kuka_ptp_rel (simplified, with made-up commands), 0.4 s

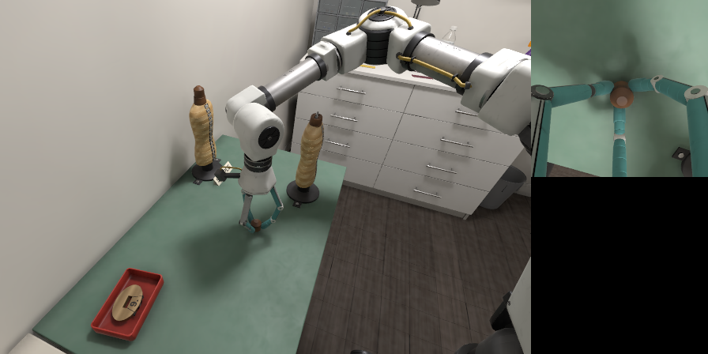R joints 101 48 -117 99 -88 69 -29, 509 -203 30, 0 0 -100, -21 -98 0, 22, tips 0 -14 199, 16 9 199, -17 10 199. Torso joints 338. Base. Camera 376 253 604, 18 -74 -65, -96 -28 5

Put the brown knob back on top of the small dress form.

PTP_REL {A1 5.71, A2 4.81, A3 1.46, A4 3.52, A5 2.85, A6 5.57, A7 -17.36}
GRIP(6.8)
SET_thumb({thumb_x 0.0, thumb_y 0.9, thumb_z -0.3})
SET_index({index_x -0.4, index_y -0.1, index_z -0.9})
SET_middle({middle_x 0.8, middle_y 0.1, middle_z -0.9})
